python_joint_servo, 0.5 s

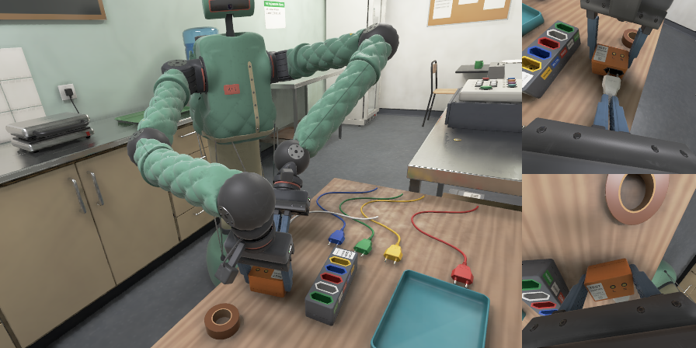R joints 73 20 -59 46 -105 103 62, 1021 -221 25, -20 17 -96, -63 -77 0, 70. L joints 101 12 -122 86 -122 28 63, 933 -164 33, 55 -44 -71, -63 -78 -1, 5. Torso joints 586. Camera 1470 -355 445, -88 27 -39, 33 94 -8
right.servo_j([1.278, 0.349, -1.034, 0.806, -1.839, 1.796, 1.079])
right.gripper.move(0.070)
left.servo_j([1.762, 0.209, -2.130, 1.495, -2.129, 0.488, 1.098])
left.gripper.move(0.005)
torso.move(0.586)

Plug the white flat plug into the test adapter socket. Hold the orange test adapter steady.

right.servo_j([1.276, 0.349, -1.033, 0.806, -1.838, 1.793, 1.078])
right.gripper.move(0.060)
left.servo_j([1.766, 0.184, -2.144, 1.458, -2.096, 0.469, 1.081])
left.gripper.move(0.000)
